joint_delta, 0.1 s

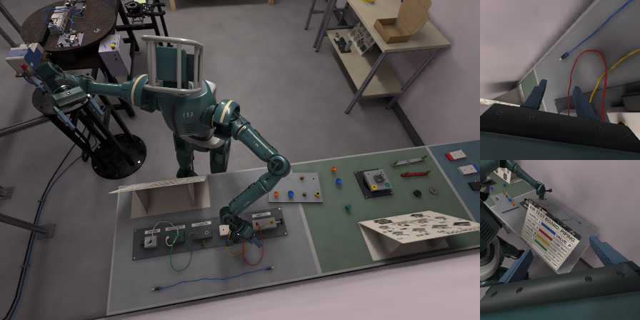R joints 63 79 -8 116 -49 88 -35, 331 -262 1361, 35 74 -58, 93 -19 32, 110. L joints 96 65 -123 101 44 -87 33, 460 514 984, 17 72 -68, -17 -66 -74, 51. Torso joints 480. Base. Camera 665 489 2099, -46 -15 -88, -36 93 3

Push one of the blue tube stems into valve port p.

L498475486436523525348500 B500500500
